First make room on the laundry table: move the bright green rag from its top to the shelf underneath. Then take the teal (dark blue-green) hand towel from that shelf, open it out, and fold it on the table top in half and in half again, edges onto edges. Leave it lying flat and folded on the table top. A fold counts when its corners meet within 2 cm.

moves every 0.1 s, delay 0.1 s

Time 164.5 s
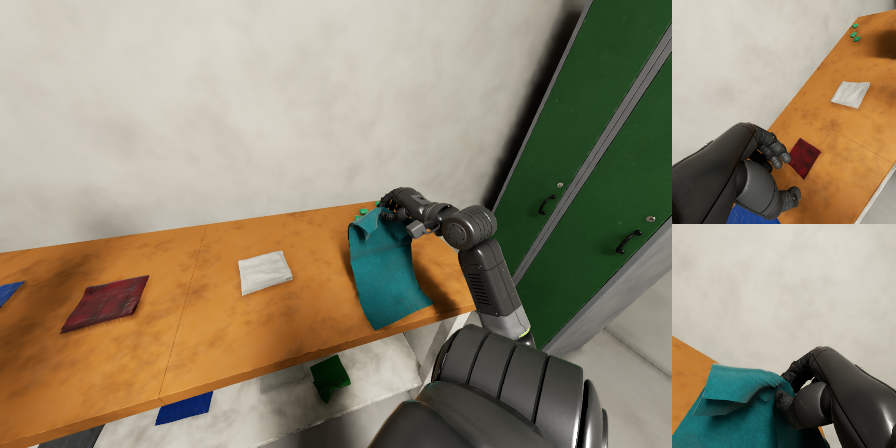C534 R533577381462575553473436572000t518549620i520562626m504556624r487552622l472554610e589615296 L368526290500600500494500400032t515477624i521430625m504430625r488429622l473427609e387537223 E455533

R464467526504504502500
R464467525504504502500
R464467525504504502500
R463467525504504502500
R464469522503503501500
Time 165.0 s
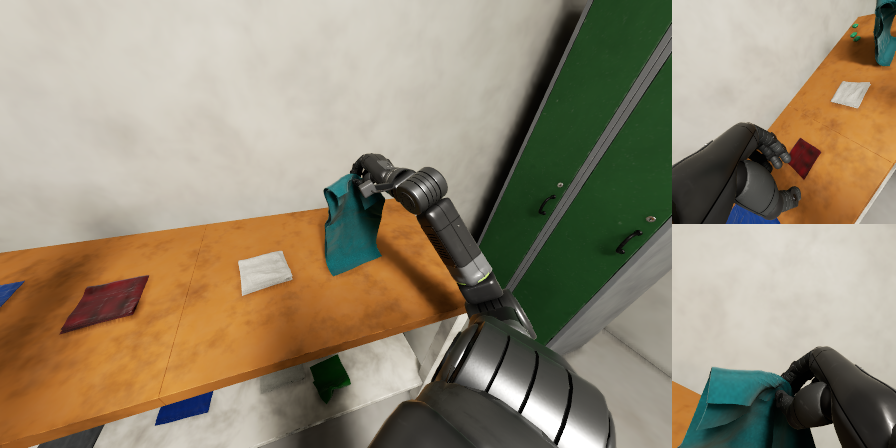C534 R514560396463570561480430569000t518549620i520562626m504556624r487552622l472554610e584599321 L368526290500600500494500400032t515477624i521430625m504430625r488429622l473427609e387537222 E455533

R465471519502502501500e484462532
R466474514500501500500e476470529
R465477510499500499500e463483527
R464479505497499497500e447495526
R456480500494498496500e438494525
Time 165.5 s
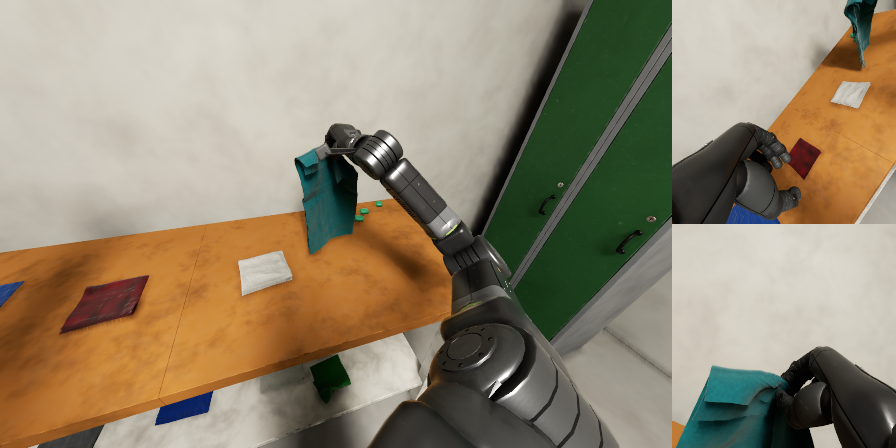C534 R496546406466569564483429568000t518549620i520562626m504556624r487552622l472554610e573582338 L368526289500600500494500400032t515477624i521430625m504430625r488429622l473427609e387537222 E455533

R448480496492497494500e435484523
R446482491493496493500e438478517
R446486487494497494500
R446491486496498496500
R446494487497499497500
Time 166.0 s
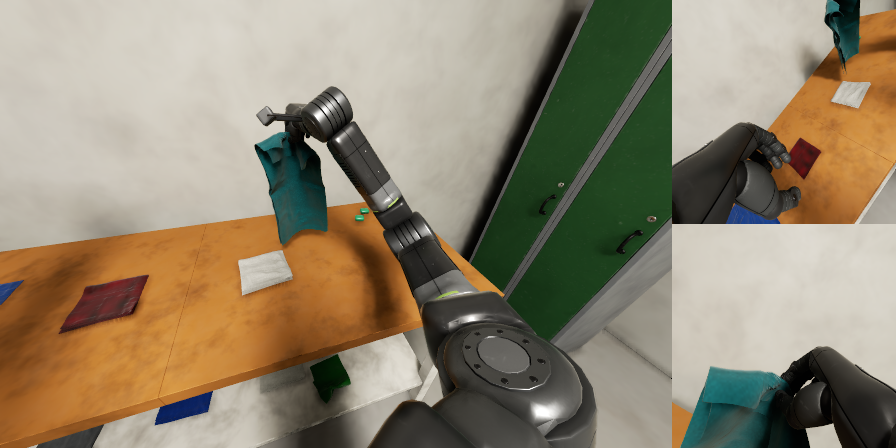C534 R470538404471580553473440575000t518549620i520562626m504556624r487552622l472554610e541574348 L368526289500600500494500400032t515477624i521430625m504430625r488429622l473427609e388536222 E455533

R447498488500501498500
R447500489503502499500
R446503489505503500500
R445503489505503501500
R446503489505503501500
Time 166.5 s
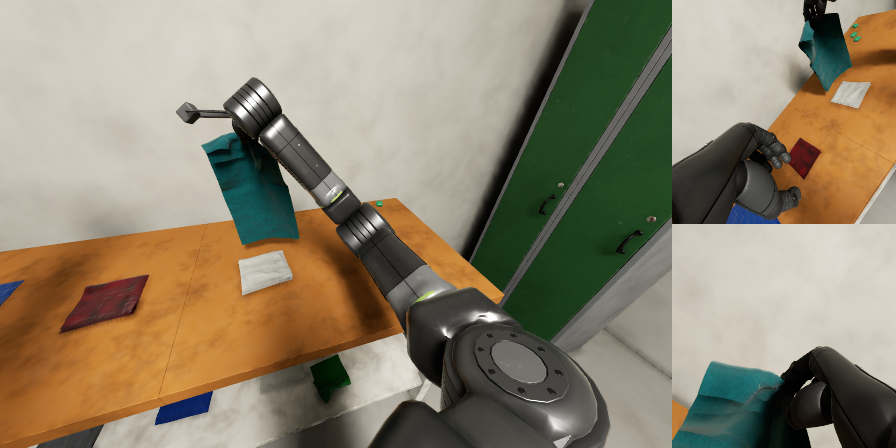C534 R442538398475581554472441576000t518549620i520562626m504556624r487552622l472554610e516569345 L368526289500600500494500400032t515477624i521430625m504430625r488429622l473427609e388536222 E455533

R446503489505503501500e460490484
R447504490505503500500e461487482
R447503490505503500500e461486478
R450503490505503501500e463483477
R457502491505503501500e467482477
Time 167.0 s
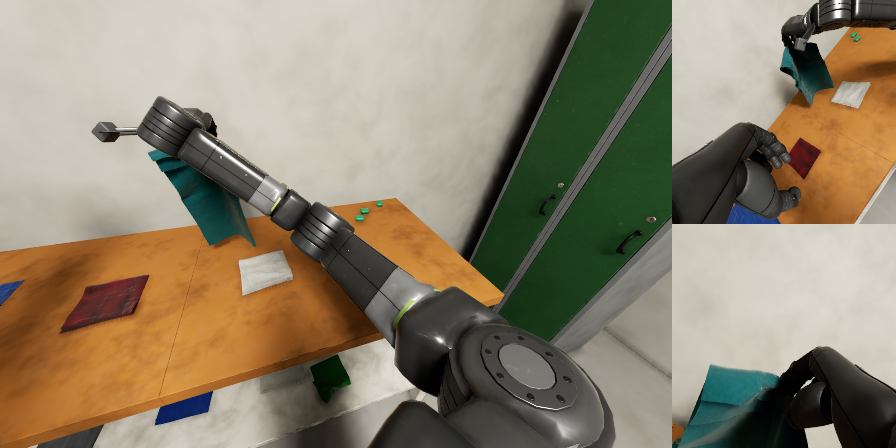C534 R412540394479576562476435572000t518549620i520562626m504556624r487552622l472554610e495563336 L369526289500600500494500400032t515477624i521430625m504430625r488429622l473427609e388536222 E455533

R467502493
R476501495502501501500
R489499498
R498500499501500500500
R502499500
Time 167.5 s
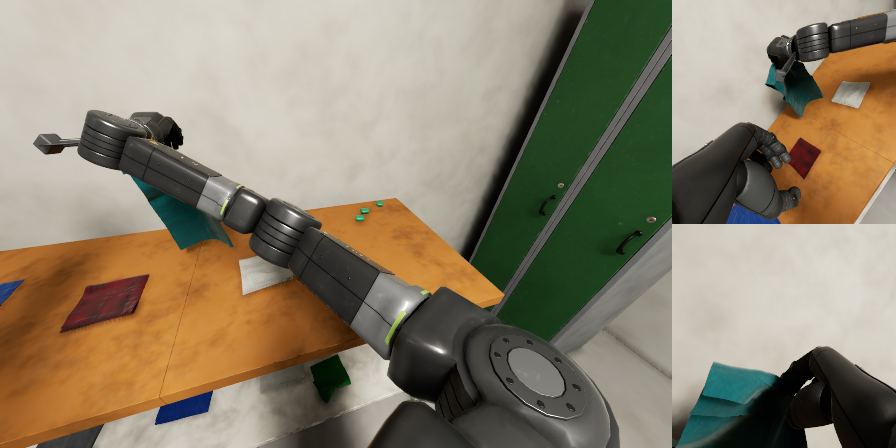C534 R396541391480572566479431569000t518549620i520562626m504556624r487552622l472554610e483556327 L369526289500600500494500400032t515477624i521430625m504430625r488429622l473427609e388536222 E455533

hold
hold
hold
R503499500
hold
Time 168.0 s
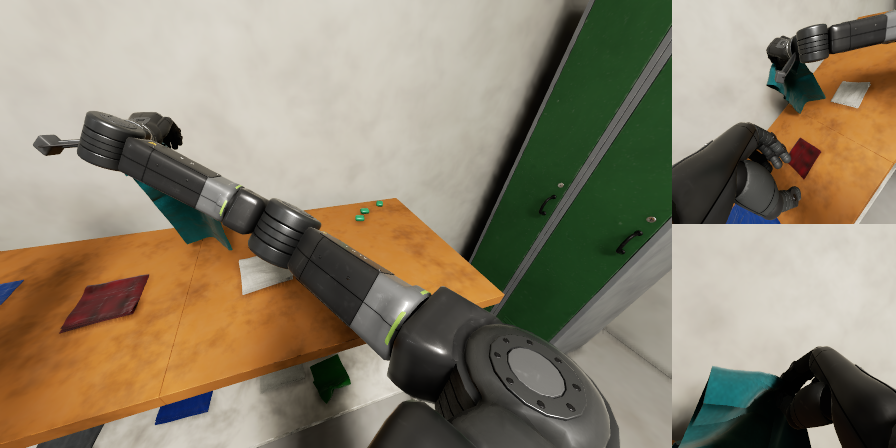C534 R396541391480572567479431569000t518549620i520562626m504556624r487552622l472554610e482556326 L369526289500600500494500400032t515477624i521430625m504430625r488429622l473427609e388536222 E455533

hold
hold
hold
hold
hold
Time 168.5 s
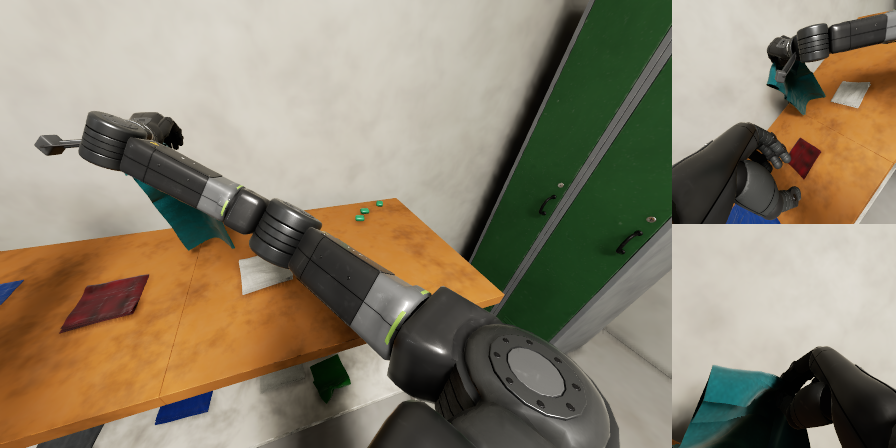C534 R396541391480572567479431569000t518549620i520562626m504556624r487552622l472554610e483556327 L369526289500600500494500400032t515477624i521430625m504430625r488429622l473427609e388536222 E455533

hold
hold
hold
hold
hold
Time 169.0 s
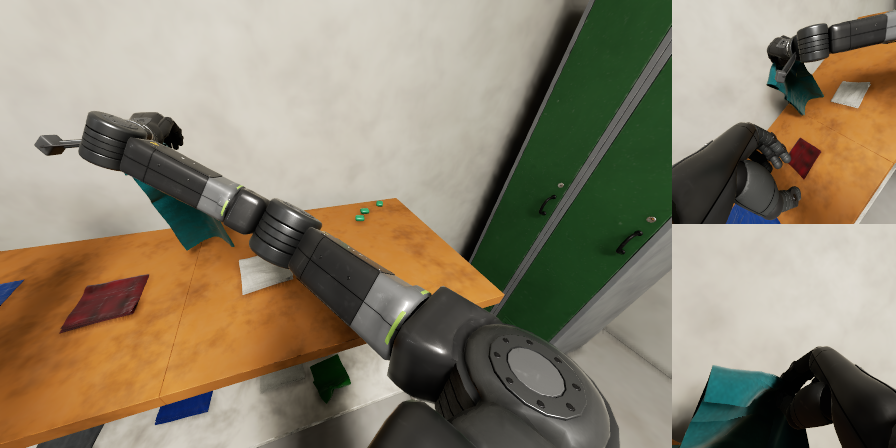C534 R396541391480572567479431569000t518549620i520562626m504556624r487552622l472554610e483556327 L369526289500600500494500400032t515477624i521430625m504430625r488429622l473427609e388536222 E455533

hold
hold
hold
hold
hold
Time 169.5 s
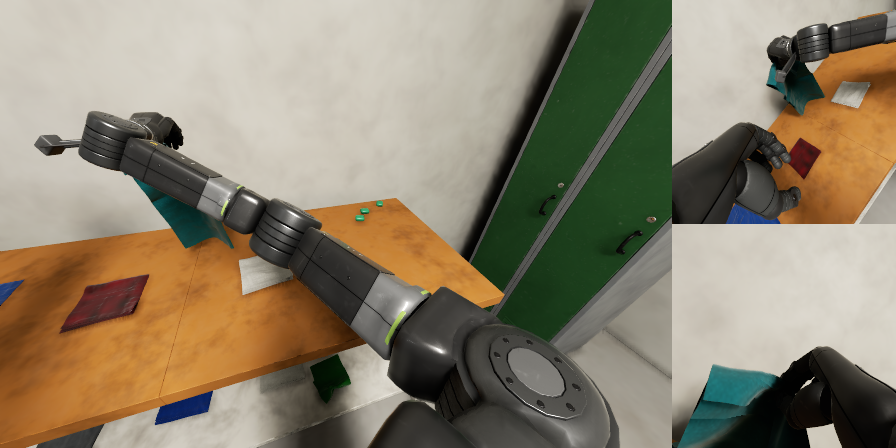C534 R396541391480572567479431569000t518549620i520562626m504556624r487552622l472554610e483556327 L369526289500600500494500400032t515477624i521430625m504430625r488429622l473427609e388536222 E455533

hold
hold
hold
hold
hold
